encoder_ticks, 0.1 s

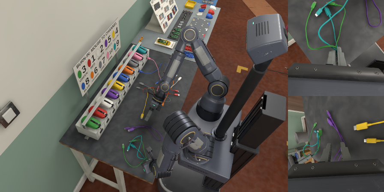R joints 3 47 26 123 0 -3 12, 391 59 67, 18 66 -73, 5 -75 -66, 24. L joints 8 20 -49 141 73 37 -165, 282 298 47, 40 -36 -84, -67 -75 0, 3. Torso joints 500. Base. Camera 154 716 1187, 23 -57 -79, -92 -40 2
2080,2581,2341,3451,2046,2012,2184,24,2144,2273,1492,3651,2880,2470,171,3,500,0,0,2048

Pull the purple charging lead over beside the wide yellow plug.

2080,2581,2341,3451,2046,2011,2184,24,2148,2277,1493,3651,2885,2469,165,24,500,0,0,2048
